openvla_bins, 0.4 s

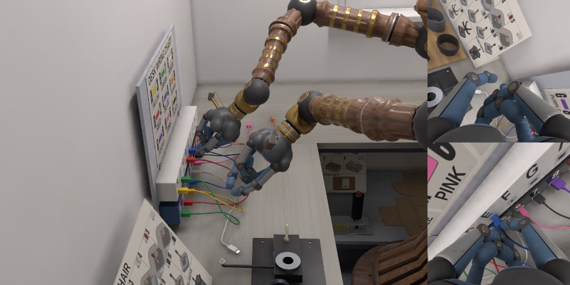R -52 21 1642, -66 63 42, 75 60 27, 0, tips 0 27 137, 12 8 176, 0 -26 93, -10 7 175. L 53 113 1260, -69 71 10, -64 -54 -55, 0, tips 0 -27 137, 17 0 179, 0 26 93, -17 0 179. Base. Camera 962, -6 -87 -49

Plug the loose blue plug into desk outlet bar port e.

137 132 130 128 128 128 0 128 128 128 128 128 128 128 128 128 128 128 128 127 129 128 128 128 128 0 128 128 128 128 128 128 128 128 128 128 128 128 128 128 128
